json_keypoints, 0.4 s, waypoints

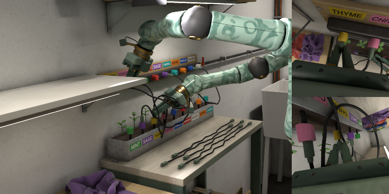R 627 147 1001, 45 77 -46, -87 49 -3, 12. L 634 313 1138, 44 15 -89, 1 -99 -17, 12. Base. Camera -201 1384 1362, 57 -80 -20, -82 -57 -4
{"right": {"points": [573.1, 54.8, 1055.5, 641.1, 139.0, 1001.4, 613.8, 154.6, 1000.4]}, "left": {"points": [581.5, 294.5, 1244.7, 634.0, 297.4, 1135.6, 633.8, 328.5, 1140.9]}, "base": [0.0, 0.0, 0.000]}

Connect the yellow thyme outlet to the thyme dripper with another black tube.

{"right": {"points": [576.8, 57.4, 1038.6, 637.0, 143.0, 979.2, 619.6, 152.9, 979.1]}, "left": {"points": [596.1, 295.5, 1241.3, 652.7, 303.8, 1135.4, 652.6, 323.5, 1138.8]}, "base": [-0.3, 0.0, 0.001]}
